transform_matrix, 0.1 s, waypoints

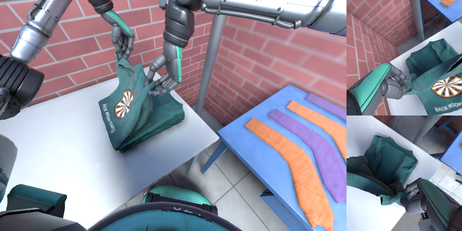R 400 143 1054, -48 73 -49, 28 -40 -87, 0, tips 17 48 121, 23 60 126, 5 56 125, -12 52 122, -27 53 109. L 564 301 1054, -33 27 -90, -69 59 43, 0, tips 15 -42 123, 21 -57 126, 4 -55 124, -13 -50 122, -27 -52 109. Base. Head 10 45. Camera 139 14 1273, 59 12 -80, 17 -98 -2
right matrix: 0.832 0.277 -0.481 0.400 0.555 -0.405 0.727 0.143 0.007 -0.871 -0.491 1.054; gripper: 0.000; thumb: 0.017 0.048 0.121; index: 0.023 0.060 0.126; middle: 0.005 0.056 0.125; ring: -0.012 0.052 0.122; little: -0.027 0.053 0.109
left matrix: -0.646 -0.689 -0.330 0.564 -0.764 0.586 0.272 0.301 0.006 0.427 -0.904 1.054; gripper: 0.000; thumb: 0.015 -0.042 0.123; index: 0.021 -0.057 0.126; middle: 0.004 -0.055 0.124; ring: -0.013 -0.050 0.122; little: -0.027 -0.052 0.109
base: 0.000 0.000 0.000
head: 0.175 0.784

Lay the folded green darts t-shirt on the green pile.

right matrix: 0.854 0.251 -0.456 0.423 0.521 -0.402 0.753 0.117 0.006 -0.880 -0.474 1.010; thumb: 0.021 0.079 0.100; index: 0.020 0.034 0.114; middle: 0.005 0.046 0.119; little: -0.027 0.054 0.109
left matrix: -0.642 -0.689 -0.335 0.587 -0.766 0.578 0.280 0.274 0.001 0.436 -0.900 1.011; thumb: 0.021 -0.081 0.099; index: 0.020 -0.031 0.113; middle: 0.005 -0.044 0.119; ring: -0.013 -0.051 0.122; little: -0.027 -0.053 0.109
head: 0.180 0.785
